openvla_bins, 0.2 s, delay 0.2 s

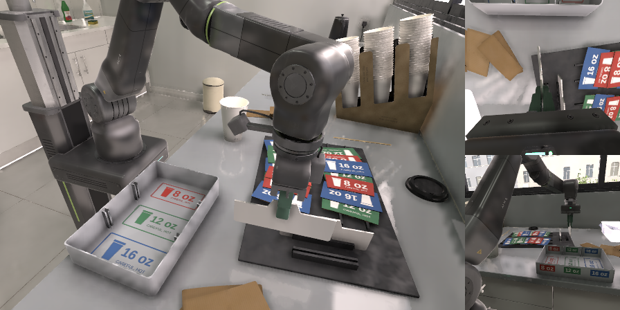R 86 92 449, -3 83 55, 25 -53 81, 3. Base. Camera 448, 4 -83 -55

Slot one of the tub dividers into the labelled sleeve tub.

91 124 131 128 133 130 8 128 128 128
